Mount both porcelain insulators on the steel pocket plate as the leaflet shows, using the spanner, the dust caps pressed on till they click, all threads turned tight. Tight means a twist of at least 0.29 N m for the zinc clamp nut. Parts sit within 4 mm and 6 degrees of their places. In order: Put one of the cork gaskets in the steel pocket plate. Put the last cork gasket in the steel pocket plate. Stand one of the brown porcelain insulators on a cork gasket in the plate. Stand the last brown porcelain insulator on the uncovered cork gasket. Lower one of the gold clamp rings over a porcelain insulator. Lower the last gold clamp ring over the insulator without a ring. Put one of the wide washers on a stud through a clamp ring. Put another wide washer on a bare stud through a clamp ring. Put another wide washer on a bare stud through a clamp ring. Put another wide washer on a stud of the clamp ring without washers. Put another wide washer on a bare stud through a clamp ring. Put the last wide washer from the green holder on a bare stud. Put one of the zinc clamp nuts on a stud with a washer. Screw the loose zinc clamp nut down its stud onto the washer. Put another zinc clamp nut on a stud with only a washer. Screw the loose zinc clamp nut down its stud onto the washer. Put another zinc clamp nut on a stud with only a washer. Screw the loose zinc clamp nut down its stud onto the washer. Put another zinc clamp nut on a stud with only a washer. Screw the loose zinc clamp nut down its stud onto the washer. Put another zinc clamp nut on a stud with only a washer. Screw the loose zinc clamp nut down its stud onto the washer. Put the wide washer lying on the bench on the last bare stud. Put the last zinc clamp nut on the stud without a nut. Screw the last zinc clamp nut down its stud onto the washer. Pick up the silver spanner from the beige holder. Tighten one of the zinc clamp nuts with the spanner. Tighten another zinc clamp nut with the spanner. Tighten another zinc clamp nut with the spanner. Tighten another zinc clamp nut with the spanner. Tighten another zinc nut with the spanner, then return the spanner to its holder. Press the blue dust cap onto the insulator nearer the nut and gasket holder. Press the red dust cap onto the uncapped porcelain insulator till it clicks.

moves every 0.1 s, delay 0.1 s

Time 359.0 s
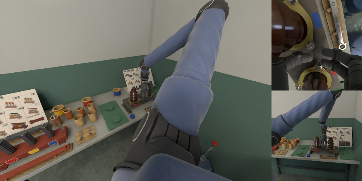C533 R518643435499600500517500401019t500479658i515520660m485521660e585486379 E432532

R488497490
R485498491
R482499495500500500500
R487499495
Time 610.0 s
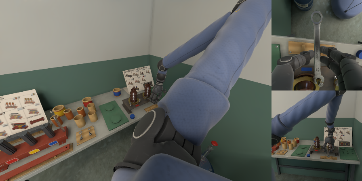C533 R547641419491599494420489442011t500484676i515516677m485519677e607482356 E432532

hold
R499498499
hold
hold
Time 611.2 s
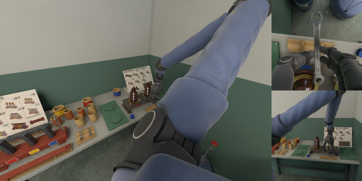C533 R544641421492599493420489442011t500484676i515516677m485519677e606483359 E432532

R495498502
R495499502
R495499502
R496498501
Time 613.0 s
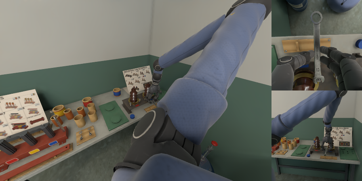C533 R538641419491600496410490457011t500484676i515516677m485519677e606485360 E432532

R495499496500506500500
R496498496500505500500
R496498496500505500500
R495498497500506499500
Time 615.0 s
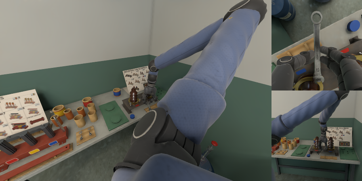C533 R529641416493600500400493498011t500484676i515516677m485519677e607489363 E432532

R495498498500506500500
R495499498500506500500
R495499498500505500500
R495498498500505499500
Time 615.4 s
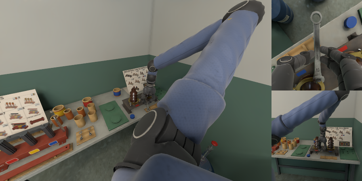C533 R526641415493600500400493507011t500484676i515516677m485519677e606490364 E432532

R494498498500506500500
R494498499500506500500
R495498499500505500500
R495499499500505500500
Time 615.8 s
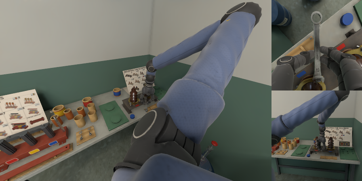C533 R524641415494600501401494515011t500484676i515516677m485519677e606491366 E432532

R495499499500506500500
R495498499500506500500
R495498499500505500500
R495498499500505500500
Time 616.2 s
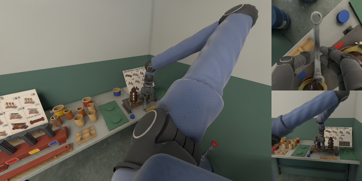C533 R522641415494600502403494525011t500484676i515516677m485519677e605492367 E432532

R495498499500506500500
R495499499500506500500
R495499499500505500500
R495498500500505500500
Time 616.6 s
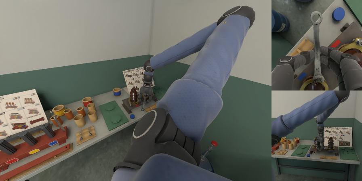C533 R520641416494600502405494532011t500484676i515516677m485519677e605493369 E432532

R495498500500506500500
R495498500500506500500
R495498500500506500500
R495498500500505500500
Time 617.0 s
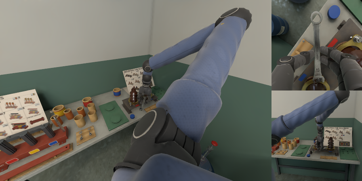C533 R518641416495600503409494540011t500484676i515516677m485519677e604494370 E432532

R497499499500503500500
hold
hold
hold
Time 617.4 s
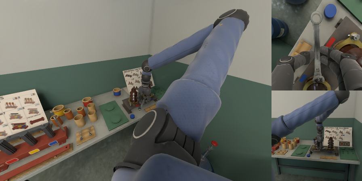C533 R517641416495600503410494544011t500484676i515516677m485519677e603495371 E432532

hold
R501498497501498503500
R503498495502497505500
R502498489
R503498484500497501500
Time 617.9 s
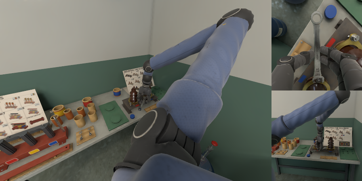C533 R518641414490599504409489541011t500484676i515516677m485519677e607494367 E432532

R514498486500485500500
R528498491500472500500e511492481
R536498498500466501500
R538498504500463501500
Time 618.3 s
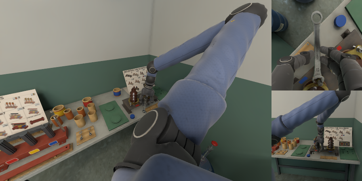C533 R526641410489599501401489513011t500484676i515516677m485519677e611490359 E432532

R536498511500463500500
R534498516501463499500
R529498516501467499500
R521497513500476499500
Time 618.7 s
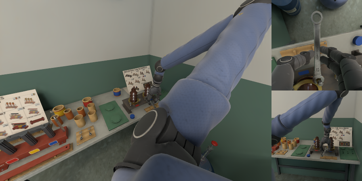C533 R543641416490599495412489453011t500484676i515516677m485519677e609484356 E432532

R512498508500486500500
R504498503501494500500
R501498500
hold
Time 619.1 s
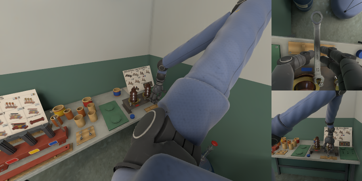C533 R547641419491599493419489442011t500484676i515516677m485519677e607482356 E432532

hold
R498498500
R496498501
R495499502500500499500
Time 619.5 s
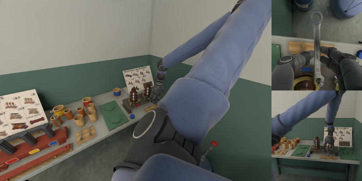C533 R546641419491599494419489442011t500484676i515516677m485519677e607483357 E432532

R496499502
R496498501
R496498501
R496498501
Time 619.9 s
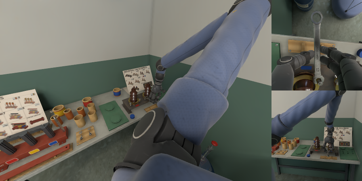C533 R545641420492599494419490442011t500484676i515516677m485519677e606483359 E432532

R496499501
R495499502
R495498502
R495498502
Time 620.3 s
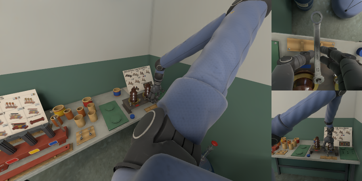C533 R543641421492599494419490442011t500484676i515516677m485519677e605483360 E432532

R496498501
Rt500527485m500483493
R499498500
hold
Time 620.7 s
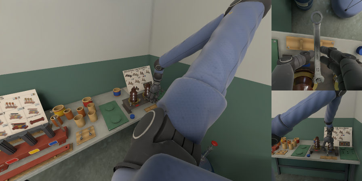C533 R542641422492599494419490442011t500484676i515517677m485520677e605484361 E432532

hold
hold
R498498498500501500500
R497498497500503500500
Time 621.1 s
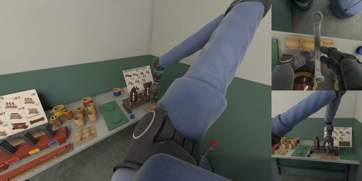C533 R541641422492599494418490443011t500485675i515517677m485520677e605484361 E432532

R496498497500505500500
R496498496500505500500
R496499496500505500500
R495499496500506500500
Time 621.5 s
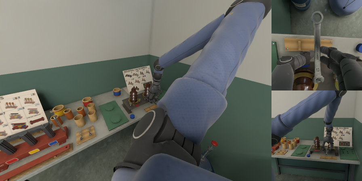C533 R540641421492600494415490449011t500485675i515517677m485520677e605484360 E432532

R495498496501506500500
R495498496501505500500
R495498496500505500500
R495498497500506500500
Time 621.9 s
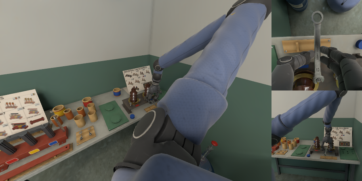C533 R538641419492600496410491458011t500485675i515517677m485520677e606485360 E432532

R496498497500506500500
R496498497500505500500
R495499497500505500500
R495499497500506499500
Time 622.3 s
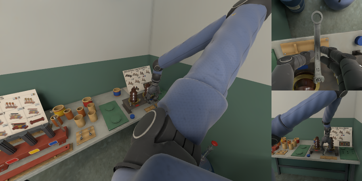C533 R537641418492600496407491464011t500485675i515517677m485520677e607486360 E432532

R495498497500506499500
R495498497500505500500
R495499497500505500500
R495499497500506500500
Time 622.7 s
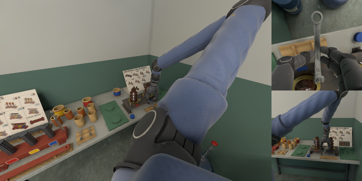C533 R535641417492600497404492472011t500485675i515517677m485520677e607487361 E432532

R495498497500506500500
R494498497501506500500
R494498497501506499500
R495498498500505499500
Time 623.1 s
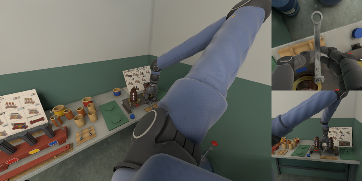C533 R533641416493600499402492481011t500485675i515517677m485520677e607487361 E432532

R495499498500505500500
R495499498500506500500
R495498498500506500500
R495498498500505500500t500526487
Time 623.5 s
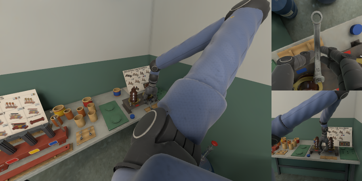C533 R531641416493600499401493490011t500485675i515517677m485520677e607488362 E432532

R495499498500505500500
R494499498500506499500
R494498498500506499500
R495498499500505500500
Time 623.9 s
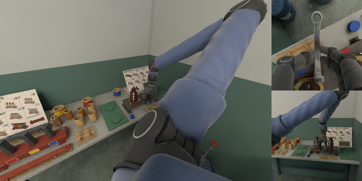C533 R528641415493600500400493499011t500484675i515517677m485520677e607489363 E432532

R495498499500505500500
R495498499500506500500
R494499499500506500500
R494499499500506500500
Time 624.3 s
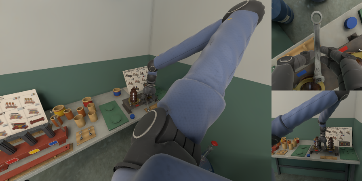C533 R527641415493600500400493507011t500484675i515517677m485520677e606490364 E432532

R495498499500505500500
R495498499500505500500
R494499499500506500500
R494499499500506500500
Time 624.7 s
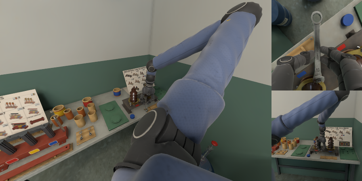C533 R524641415493600501402493516011t500484675i515517677m485520677e606491365 E432532

R495498499500506500500
R495498499500506500500
R495498500500505500500
R495498500500505500500
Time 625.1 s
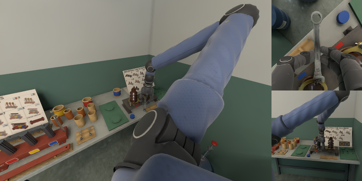C533 R522641415493600501403493525011t500484675i515517677m485520677e606492367 E432532

R495499500500506500500
R494499500500506500500
R494498500500505499500
R495498500500505499500
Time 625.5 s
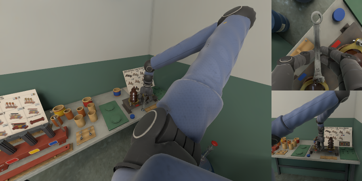C533 R520641415494600502406494532011t500484675i515517677m485520677e605493368 E432532

R495499500500506500500
R495499500500506500500
R495498500500506500500
R495498501500506500500
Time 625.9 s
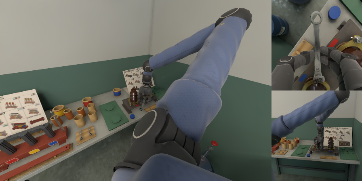C533 R518641416494600502409494541011t500484675i515517677m485520677e604494370 E432532

R496498500500504500500
R498499500
hold
hold
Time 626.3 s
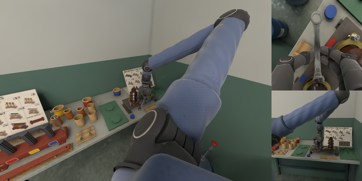C533 R517641416494600502410494543011t500484675i515517677m485520677e604495371 E432532

R502498498501498502500
R504498496502496504500
R503498489
R503498483500497502500e509502492
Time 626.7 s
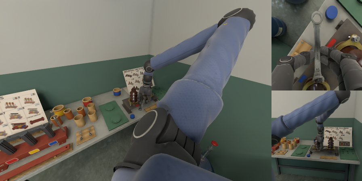C533 R518641413490599503409490539011t500484675i515517677m485520677e607494367 E432532

R513498486500486501500e510498487
R527498490500474500500
R534498497500467500500
R537498504500464500500
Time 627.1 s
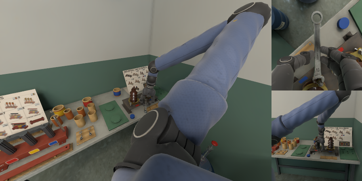C533 R528641410489599500401489506011t500484675i515517677m485520677e611490359 E432532

R536498510500464500500
R535498516501463500500
R529498517501466500500
R522498514500474499500
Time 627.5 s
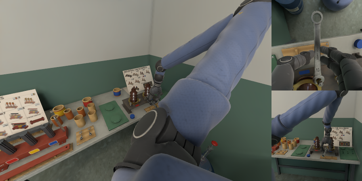C533 R543641416490599494412489453011t500484675i515517677m485520677e609484356 E432532

R513498509500484499500
R505498503
hold
hold
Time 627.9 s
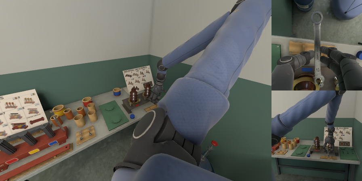C533 R547641419492599493420489441011t500484675i515517677m485520677e607482357 E432532

hold
R498499500
R496499501
R495498502
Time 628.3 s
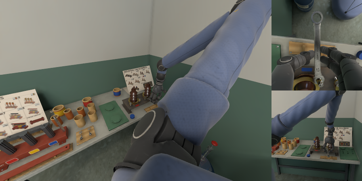C533 R546641419492599493420489441011t500484675i515517677m485520677e606482357 E432532

R495498502501499500500
R496499501
R496499501
R496498501
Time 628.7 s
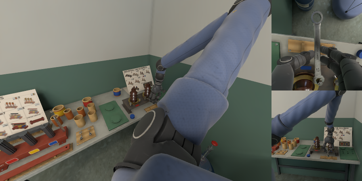C533 R545641420492599494420490441011t500484675i515517677m485520677e606483358 E432532

R496498501t500525487i500478490m500482493
R496498502
R495498502
R495498502
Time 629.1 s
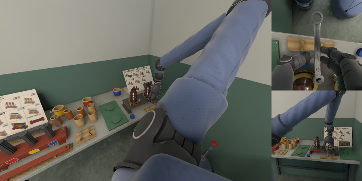C533 R543641422492599494420490441011t500484675i515517677m485520677e605483360 E432532

R495499502
R496499501
R498498500
hold
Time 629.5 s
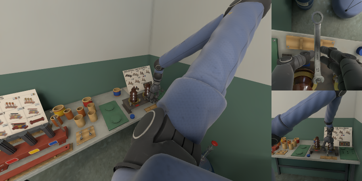C533 R542641422492599494420490441011t500484675i515517677m485520677e605484361 E432532

hold
hold
R499498498500502500500
R497498497500504500500
R496498496500505500500
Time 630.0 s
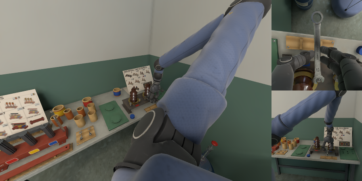C533 R541641422492599494418490443011t500484675i515517677m485520677e605484361 E432532

R496498495500505500500
R496498495500505500500
R496498496500506500500
R495498496500506500500
